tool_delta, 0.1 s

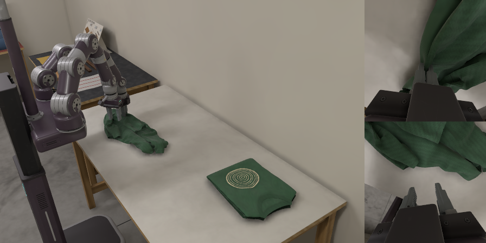R -432 963 1753, 1 100 0, 95 0 -31, 44. L -430 1080 2003, 0 100 0, -42 0 -91, 7. Base. Camera 1137, -3 50 87, 100 6 0

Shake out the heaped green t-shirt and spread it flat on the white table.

R500500500 L504483494500499484498 B500500500
